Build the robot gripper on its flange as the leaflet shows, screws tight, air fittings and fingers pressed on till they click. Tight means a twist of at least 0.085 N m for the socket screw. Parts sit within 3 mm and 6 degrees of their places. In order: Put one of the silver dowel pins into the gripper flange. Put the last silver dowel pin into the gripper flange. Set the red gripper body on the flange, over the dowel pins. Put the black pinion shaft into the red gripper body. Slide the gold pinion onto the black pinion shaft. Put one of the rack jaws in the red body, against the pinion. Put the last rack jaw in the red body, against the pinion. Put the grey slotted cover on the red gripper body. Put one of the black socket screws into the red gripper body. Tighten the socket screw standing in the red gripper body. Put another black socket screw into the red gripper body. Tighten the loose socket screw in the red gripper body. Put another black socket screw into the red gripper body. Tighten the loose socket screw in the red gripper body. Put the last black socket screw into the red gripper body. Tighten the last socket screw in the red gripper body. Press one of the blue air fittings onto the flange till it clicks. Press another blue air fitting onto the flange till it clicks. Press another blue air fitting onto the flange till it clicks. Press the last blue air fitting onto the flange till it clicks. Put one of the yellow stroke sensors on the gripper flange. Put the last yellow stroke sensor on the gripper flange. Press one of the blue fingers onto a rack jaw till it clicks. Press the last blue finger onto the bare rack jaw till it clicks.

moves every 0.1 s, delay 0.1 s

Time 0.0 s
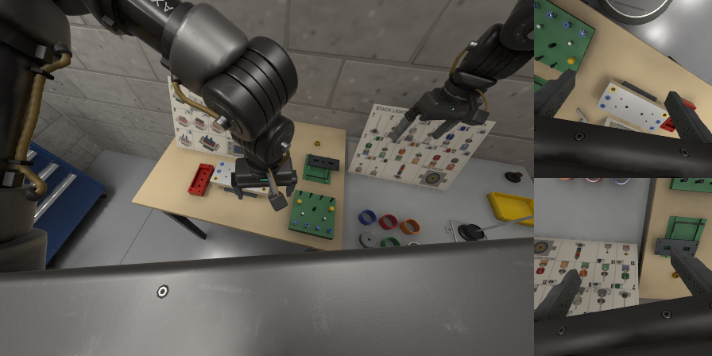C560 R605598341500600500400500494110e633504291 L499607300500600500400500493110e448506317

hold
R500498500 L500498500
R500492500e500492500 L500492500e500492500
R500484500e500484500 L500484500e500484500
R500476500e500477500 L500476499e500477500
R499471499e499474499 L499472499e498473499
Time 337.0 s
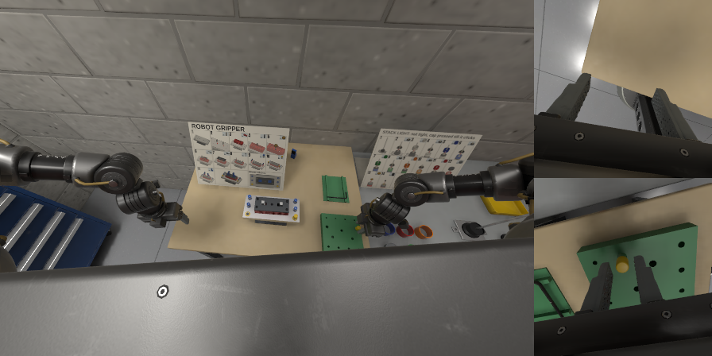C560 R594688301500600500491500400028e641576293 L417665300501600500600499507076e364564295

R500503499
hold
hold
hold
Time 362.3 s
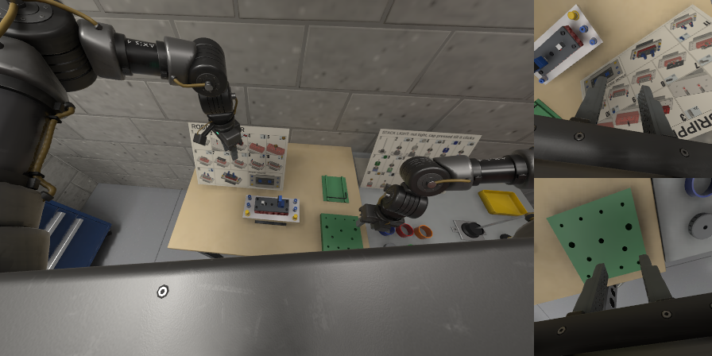C560 R589665297500600500599500484040e643565295 L469627349500600500439500579040e419533326

hold
B503500500
B512500500
R500500501 B525500500
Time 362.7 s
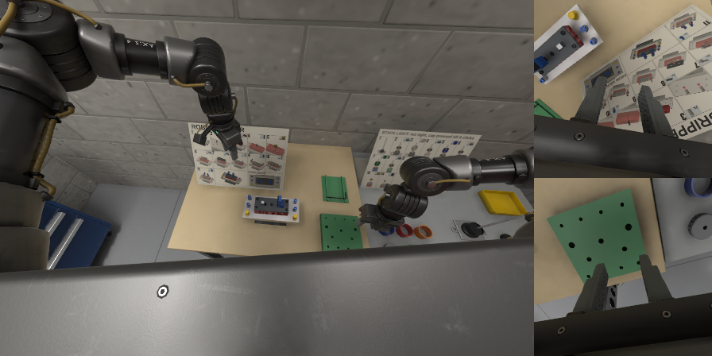C559 R589665298500600500599500484040e643565296 L469627349500600500439500579040e418533328

L499502504500499500500 B538500500
B549500500
B558500501
B562500501
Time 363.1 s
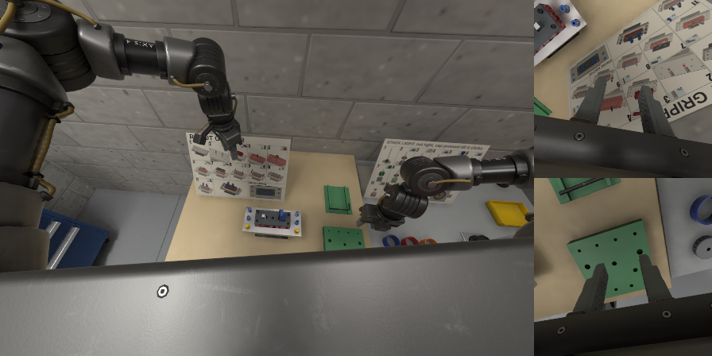C560 R589665297500600500599500484040e643565295 L469627349500600500438500578040e418533326

B564500500
B562500500
B558500500
B551500500
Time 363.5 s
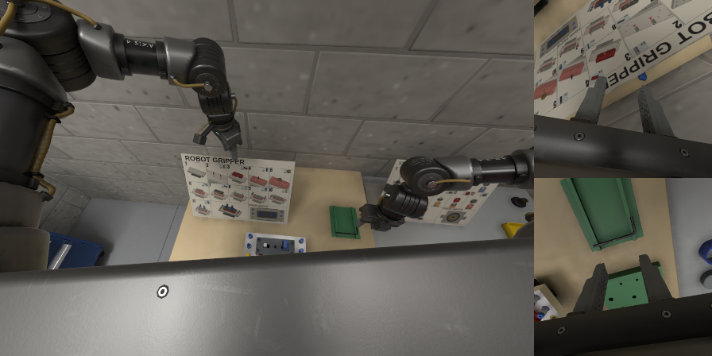C560 R589665297500600500599500484040e643565291 L469627349500600500438500578040e419533323

B542500500
B529500501
B515500500
hold
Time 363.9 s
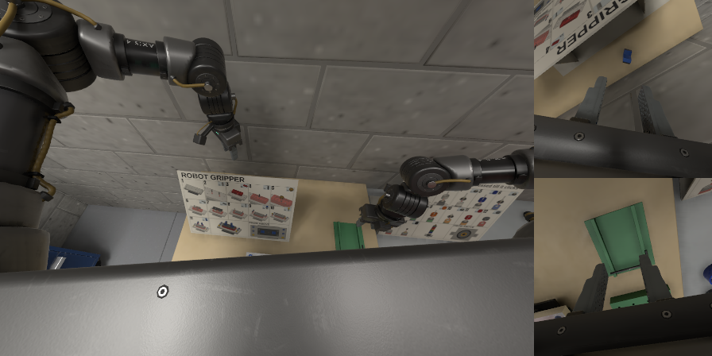C560 R589666296500600499599500484040e643565293 L469628348500600499438500578040e418533324

hold
hold
hold
hold
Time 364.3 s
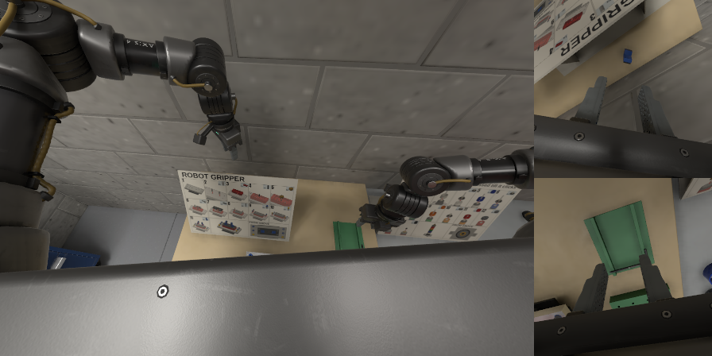C559 R589665298500600500599500484040e643565296 L469627349500600500438500578040e418533327

L500500504500504500500
L501496504500508500500
L502492507500515500500
L503491511500521500500
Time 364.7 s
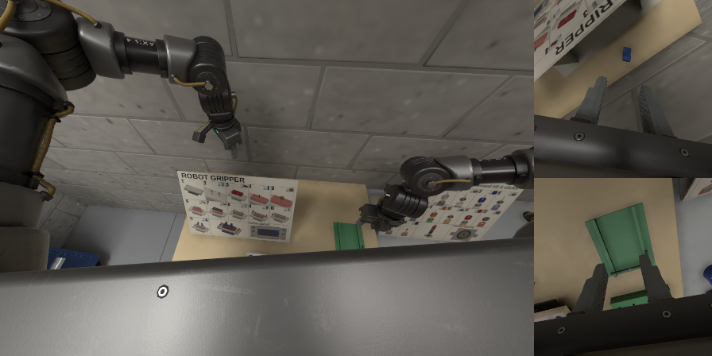C560 R589665297500600500599500484040e643565295 L470626351500600500447500585040e419532326

L503492513500523500500
L502493513500520500500
L501494510500515500500
L501497506500509500500
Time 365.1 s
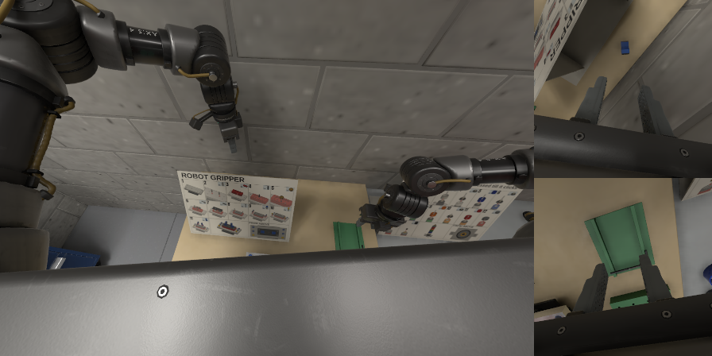C560 R589665297500600500599500484040e643565294 L470623355500600500471500596040e422529326

L500506501500505500500
L500516500
L499525500
L500530501e504519504
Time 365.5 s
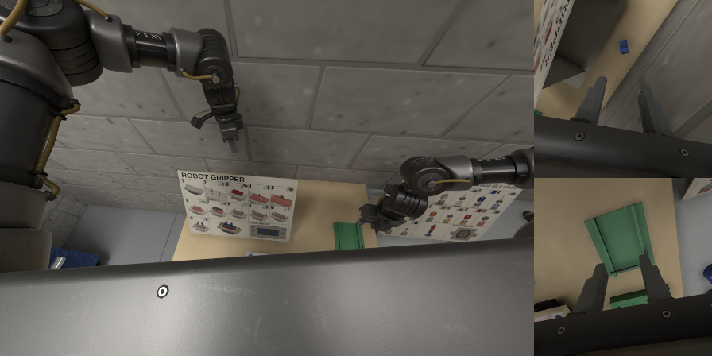C559 R589665297500600500599500484040e643565295 L471628356500600500476500597040e423533327

L500533500e505521504
L500532499e503520503
L500532499e503523503
L500532499e504523502
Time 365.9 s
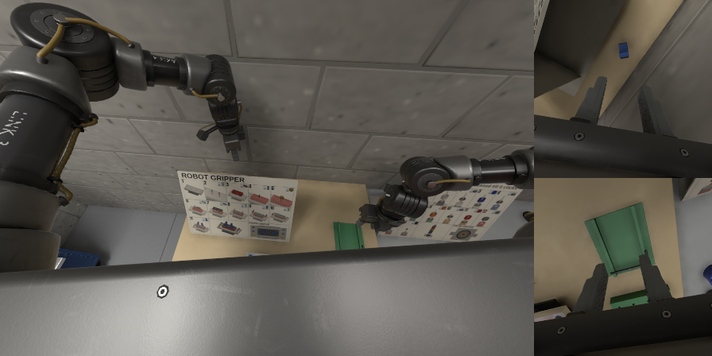C560 R589665297500600500599500484040e643565295 L471641356500600500476500597040e425541328

L500533500e503523503
L499533500e505523501
L500532501
L500533499
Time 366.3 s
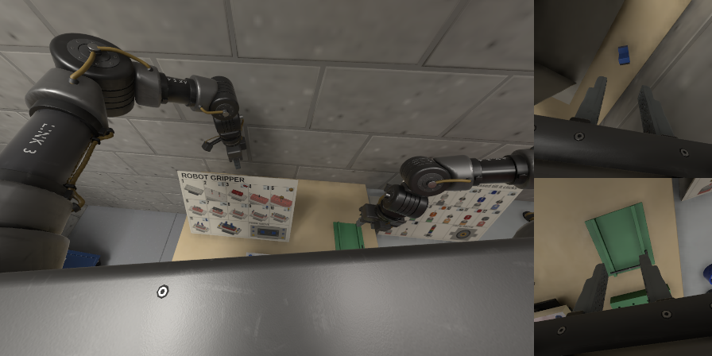C560 R589665297500600500599500484040e643565295 L470654356500600500475500597040e427550329

L501532499
L499532500
L499532500500498500500
L500531500500496499500
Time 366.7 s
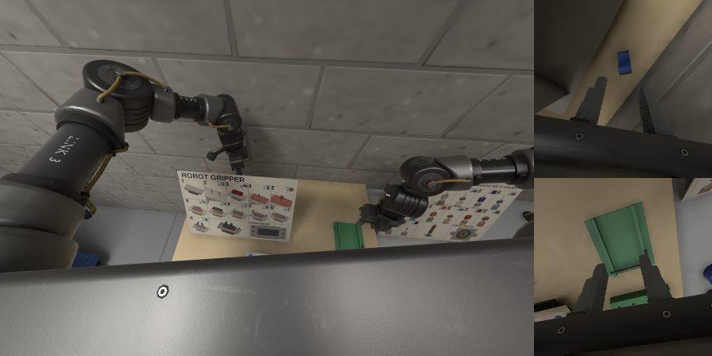C560 R589665297500600500599500484040e643565295 L470666356500600500475500597040e430560329

L500528499500490500500
L500524500500484500500
L500520500501481500500
L500518501501481500500e504516497
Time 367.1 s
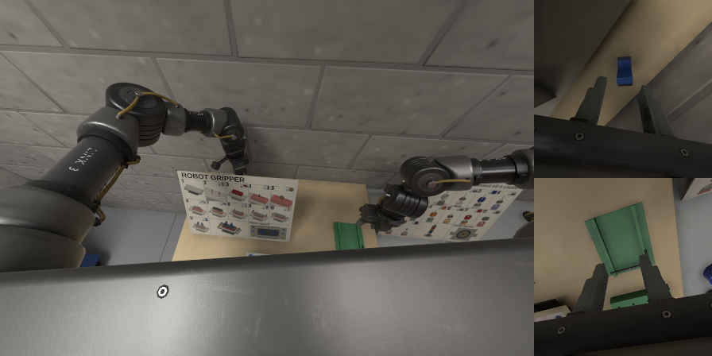C560 R589665297500600500599500484040e643565295 L471676356500600499457500590040e431570327

L500516502500483500500
L500513503500485500500
L501512502500490500500
L500512502500494500500
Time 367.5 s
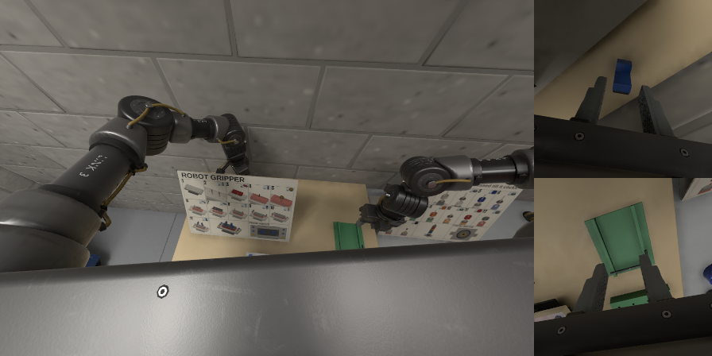C560 R589665297500600500599500484040e643565295 L471682357500600499440500580040e433575326

L500513501
L499513500501499500500
L500515499
L500515500
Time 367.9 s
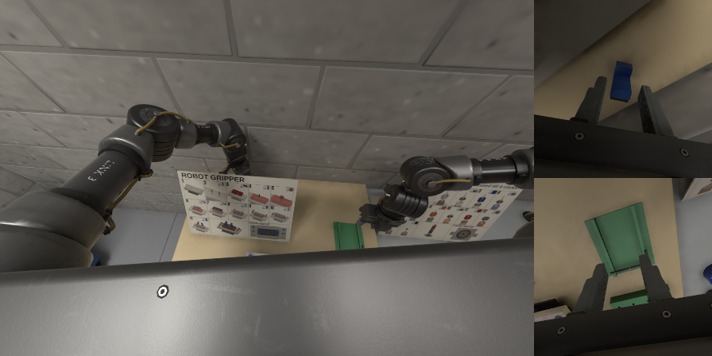C560 R589665297500600500599500484040e643565295 L471687357500600500438500579040e435578325

L500515500
L500515500
L500515500
L500515500
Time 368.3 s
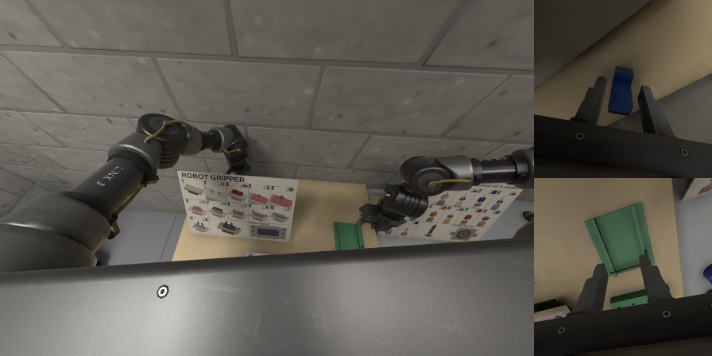C560 R589665297500600500599500484040e643565295 L471694357500600500438500579040e438584323

L500513500
L500511500
L500507500
hold
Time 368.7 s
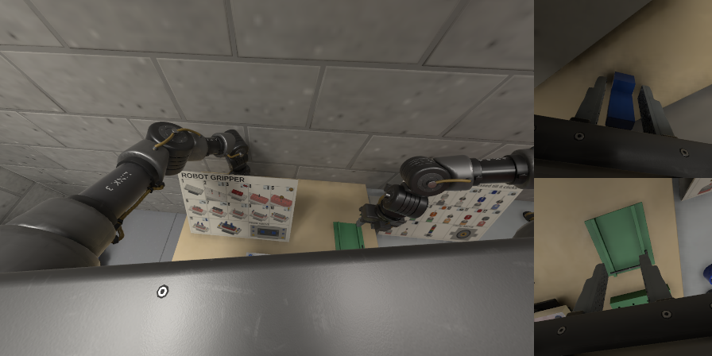C560 R589665297500600500599500484040e643565295 L471698357500600500438500579040e441588321

hold
hold
L499499499500501500500
L499499498500502500500
L499499498
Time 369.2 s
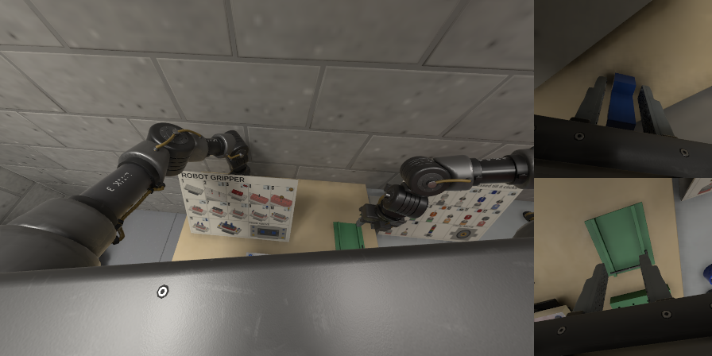C560 R589665297500600500599500484040e643565295 L471698357500600500439500579040e440588321

hold
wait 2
L500500500500500500460
hold
hold
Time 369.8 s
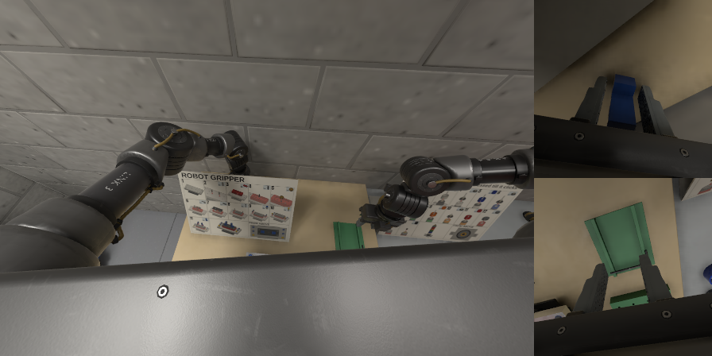C560 R589665297500600500599500484040e643565295 L470698357500600500440500580033e440587321

hold
hold
hold
L499497500
L499492500
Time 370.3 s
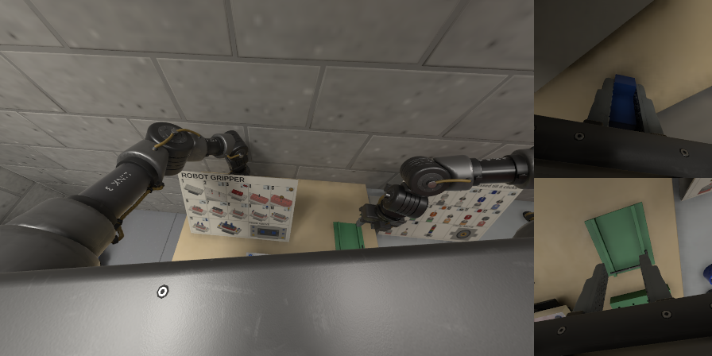C560 R589665297500600500599500484040e643565295 L470698356500600500440500580024e440587321

L499487499500503500500
L500485497500509500500
L500484496499515500500e495481507
L499483497499518500500
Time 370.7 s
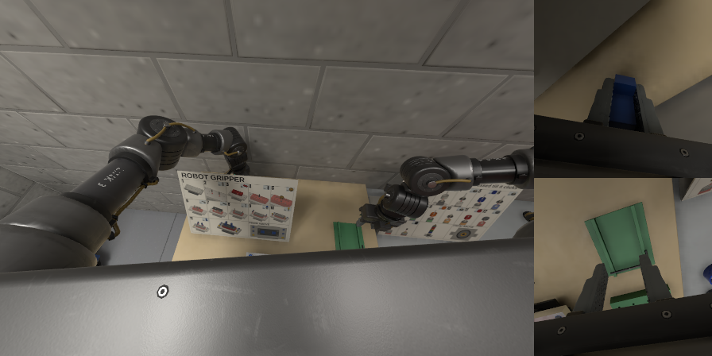C560 R589665297500600500599500484040e643565295 L470692356500600500448500586024e437582324

L500481498499520500500
L500482499500520500500e491485504
L500479500500517500500e491485504
L500475500500512500500
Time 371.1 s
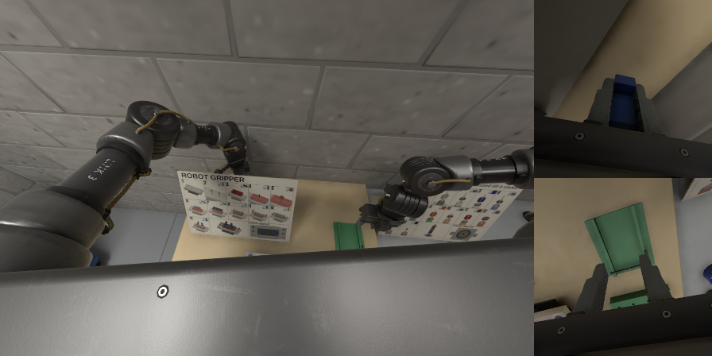C560 R589665297500600500599500484040e643565295 L470685355500600500472500596024e434575326

L500470501500506500500
L500469500
L500468500
L499468500
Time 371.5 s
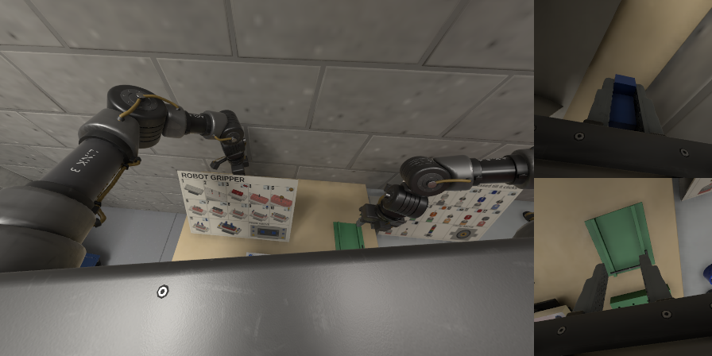C560 R589665297500600500599500484040e643565295 L470673355500600500478500597024e430566328

L500468500
L500469499
L500469500e495476502
L500469500e495475501
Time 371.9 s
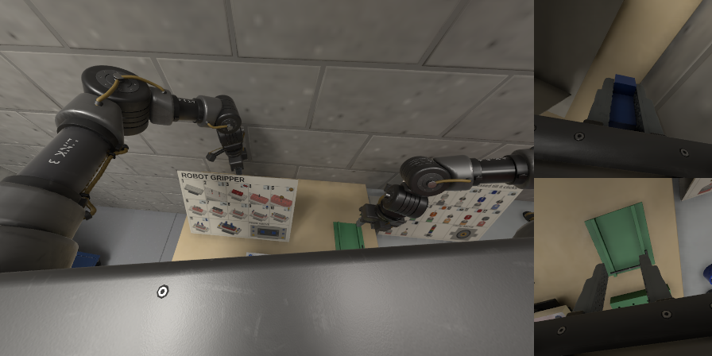C560 R589665297500600500599500484040e643565295 L470661355500600500477500597024e427558329

L500468500e495475500
L500468499
L500468500
L499469500
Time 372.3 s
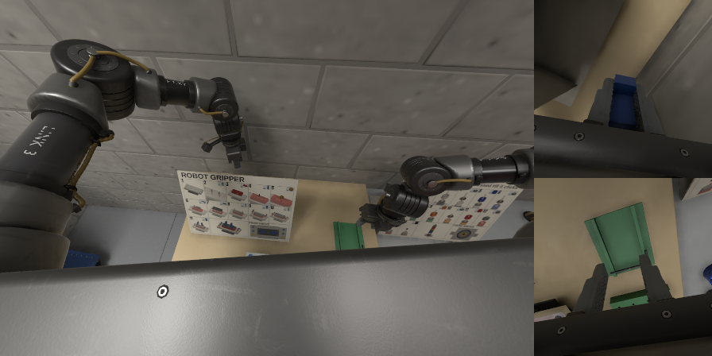C560 R589665297500600500599500484040e643565295 L470648355500600500477500597024e425548329

L500469500
L500469500
L500468500e497473497
L500468500e498470496
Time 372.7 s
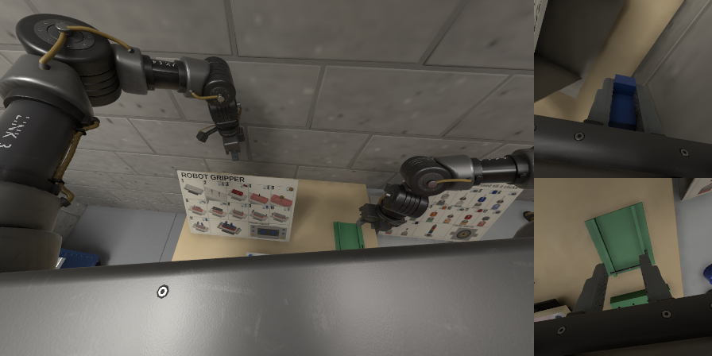C560 R589665297500600500599500484040e643565295 L470636355500600500477500597024e423539328

L500468499
L500469499
L499472500
L499478501
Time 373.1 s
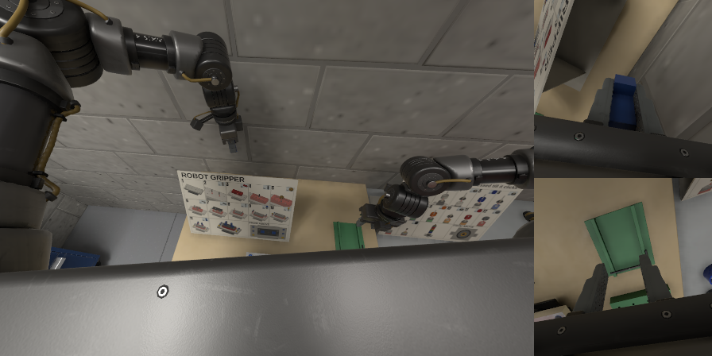C560 R589665297500600500599500484040e643565295 L470624355500600500477500597024e422530326

L499486499500498500500
L500494498500495500500
L500499495500489500500
L500502492500481500500
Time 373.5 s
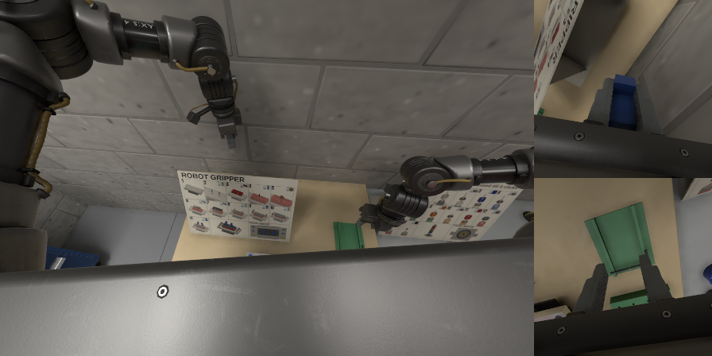C560 R589665297500600500599500484040e643565295 L470620355500600500473500596024e422528326

L499503490500477500500
L499502491500478500500
L499502493500483500500e496502500
L499501495500488500500e498500500
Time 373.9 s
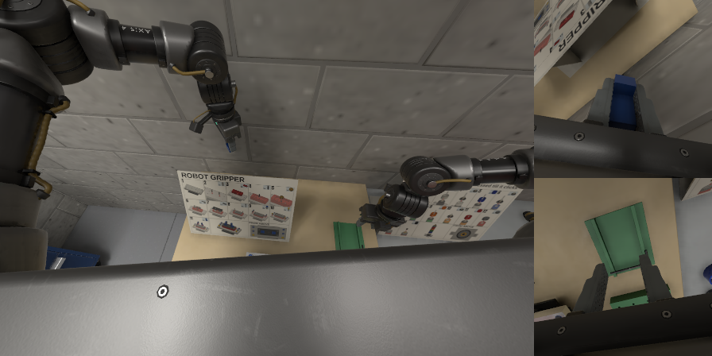C560 R589665297500600500599500484040e643565295 L470621351500600500445500583024e419530326

L500500497500493500500
L500500498
hold
hold
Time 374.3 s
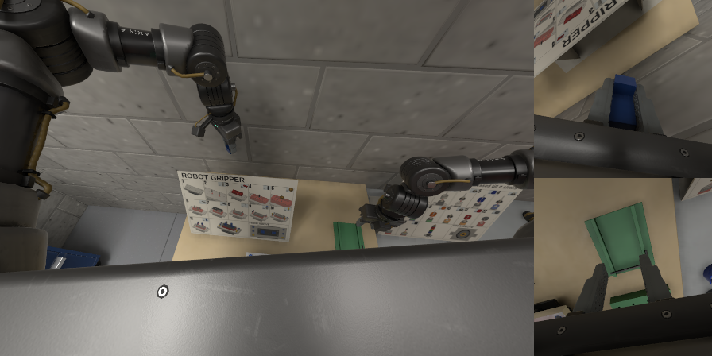C560 R589666297500600500599500484040e643565295 L470622350500600500440500580024e419531326

hold
B496500500
B484500500
B468500500
B455500500
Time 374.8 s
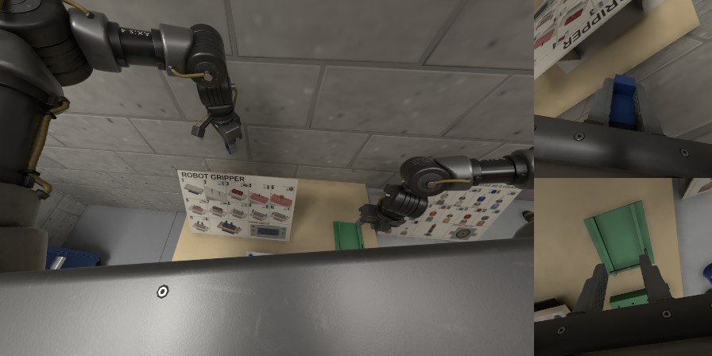C560 R589666296500600499599500484040e643565293 L470622350500600499440500580024e419531324

B448500500
B447500500
B452500500
B463500500
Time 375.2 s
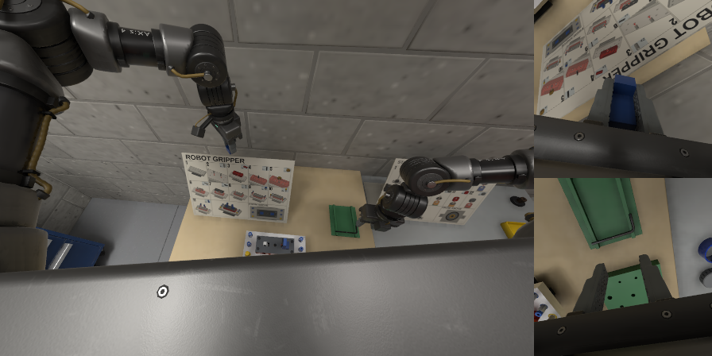C559 R589665298500600500599500484040e643565294 L470621351500600501440499580024e419531326

B480500500
hold
hold
hold
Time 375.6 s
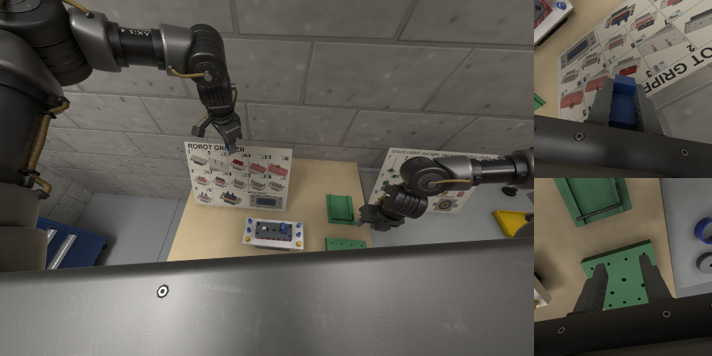C559 R589665297500600500599500484040e643565295 L470622351500600500440500580024e419531326

hold
hold
L503502492500502500500
L506508488500505500500
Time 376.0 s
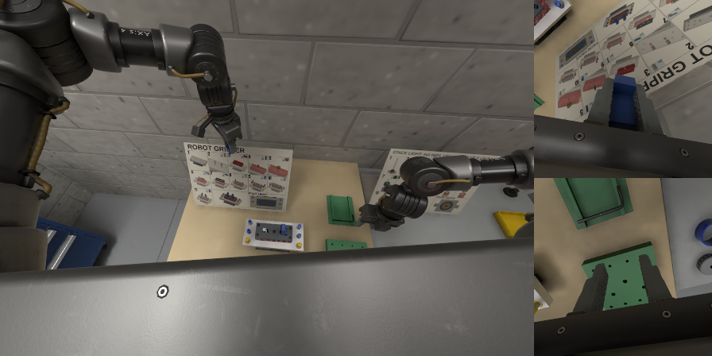C559 R589665297500600500599500484040e643565295 L470622351500600500440500580024e419531326

L513517477500509500500
L518522466500513500500
L523526457500516500500
L524528453500517500500
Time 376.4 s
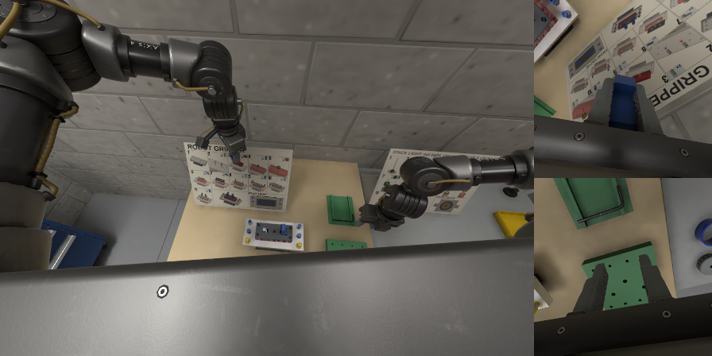C560 R589666297500600500599500484040e643565294 L475629340500600500451500587024e422536327

L526530451500518500500e528520505
L525530452500518500500e532521504
L525529453499519500500e534523503
L525529453499518499500e535527501
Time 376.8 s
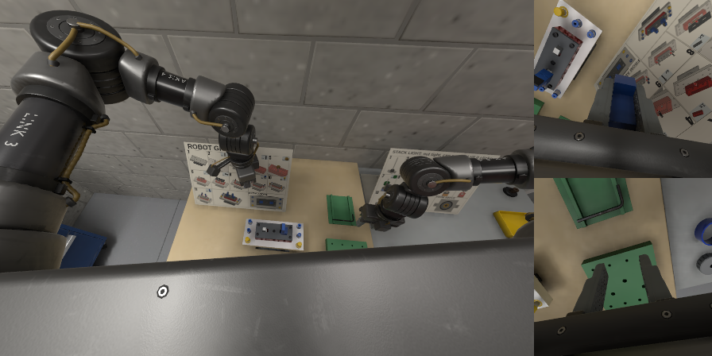C560 R589665297500600500599500484040e643565295 L485640321499600501474499596024e434545329

L525530453500518499500e538528499
L524528454500517500500e543527496
L521525460500516500500
L517520467500513500500
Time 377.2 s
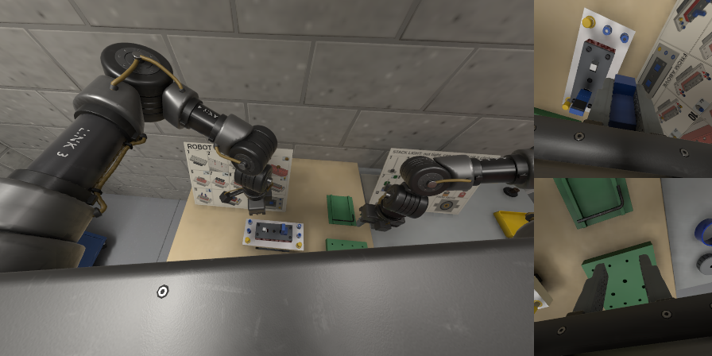C560 R589665297500600500599500484040e643565295 L495652303500600500498500600024e450555328

L511514478500508500500
L507508486500505500500
L503504493
hold
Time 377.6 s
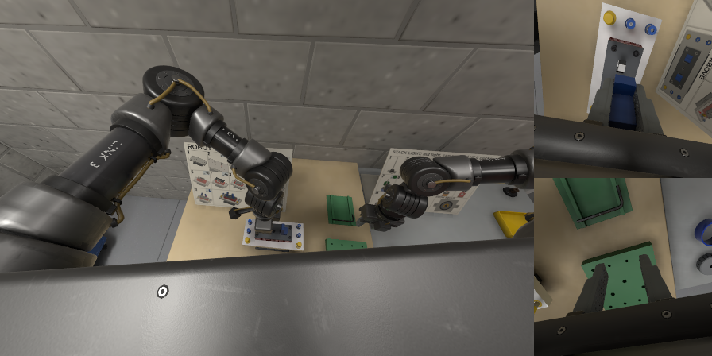C560 R589665297500600500599500484040e643565295 L499657295500600500509500600024e456560326

hold
hold
L499506501
L497512502
L496519501
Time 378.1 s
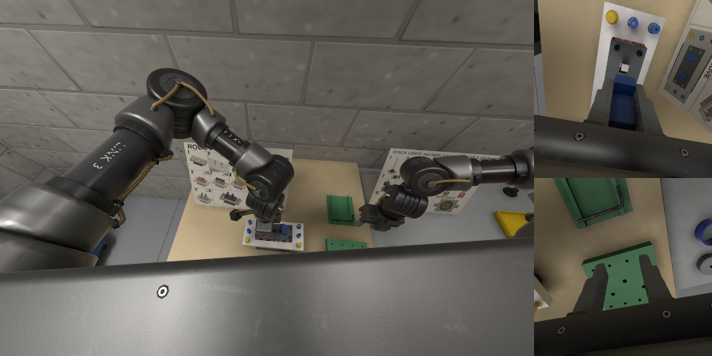C560 R589665297500600500599500484040e643565295 L499659295500600500509500600024e456562326

L496521501
L497520501
L499516500
L500512500
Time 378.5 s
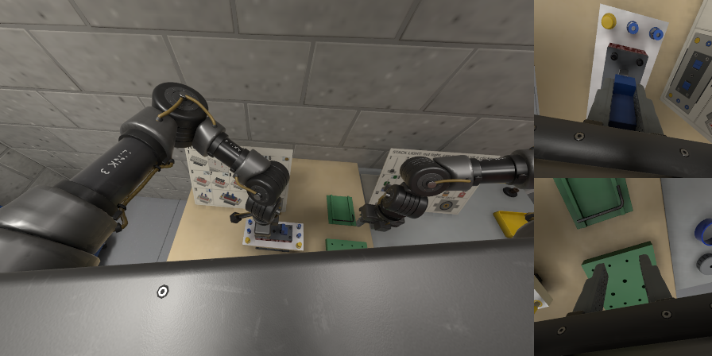C560 R589665297500600500599500484040e643565295 L498667295500600500509500600024e455568325

L500508500
L500504500
hold
hold
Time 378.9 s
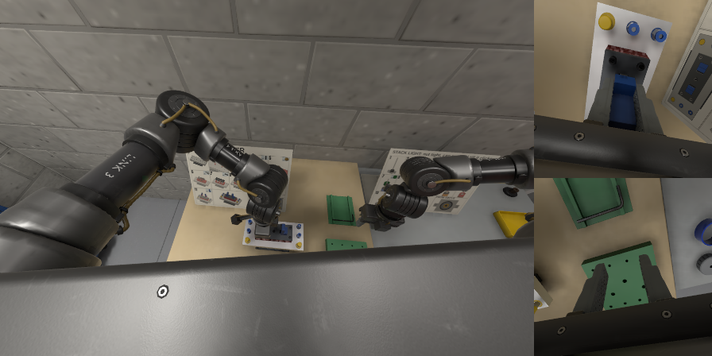C560 R589665297500600500599500484040e643565295 L498670295500600500509500600024e454570325

hold
L500503500
L500506500e498509498
L500508500e494514498
L500508500e494515497
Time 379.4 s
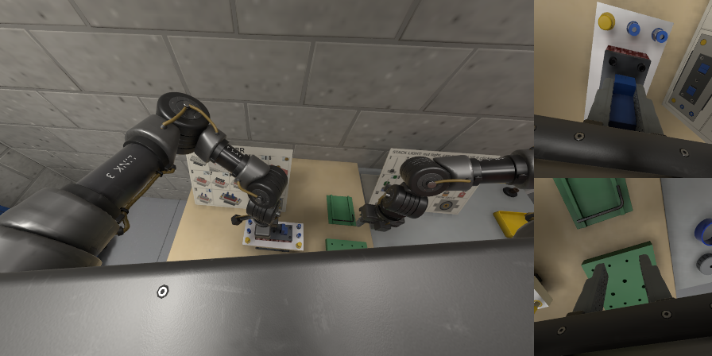C560 R589665297500600500599500484040e643565295 L498671295500600500509500600024e453573325

L500508500
L500507500
L500509500
L500510500
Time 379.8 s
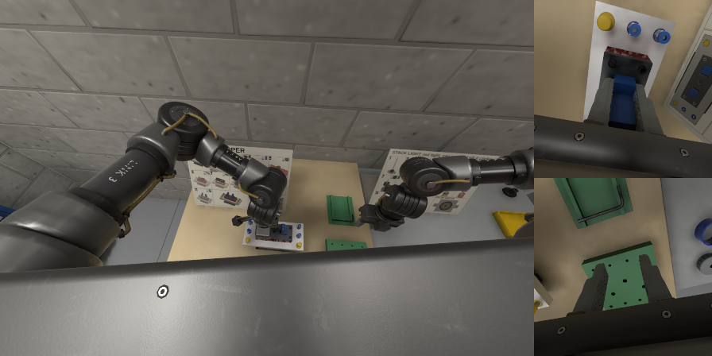C559 R590666297500600500599500484040e643566295 L498673296500600500509500600024e453576324

L500510500
L500509500
L500506500
L500502500
L500499500
L500496500
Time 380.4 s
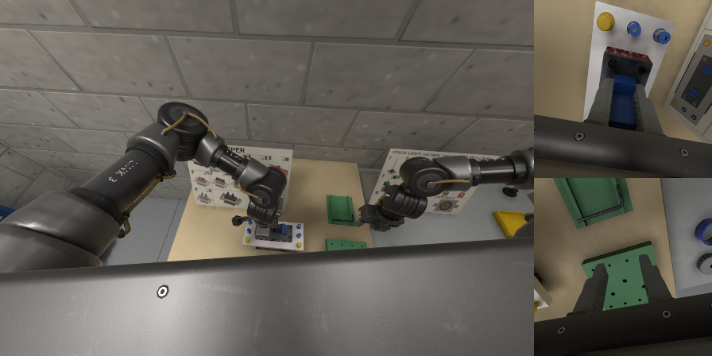C560 R589666297500600500599500484040e643565295 L498673295500600500509500600024e452576324

L500495500
hold
hold
L500496500500501500536
hold
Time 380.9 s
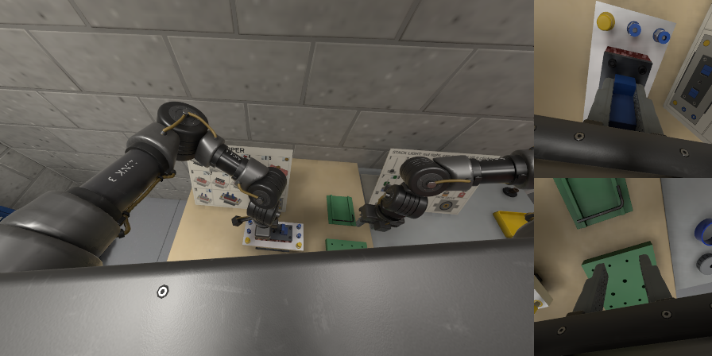C560 R589666297500600500599500484040e643565294 L498673295500600500509500600024e453576324

hold
hold
hold
hold
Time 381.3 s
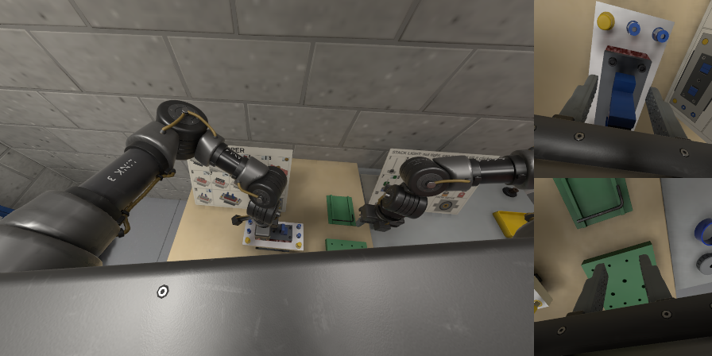C560 R589666297500600500599500484040e643565295 L498672296500600500510500600060e452575324

L500496500
L500488499
L500473499
L500457500
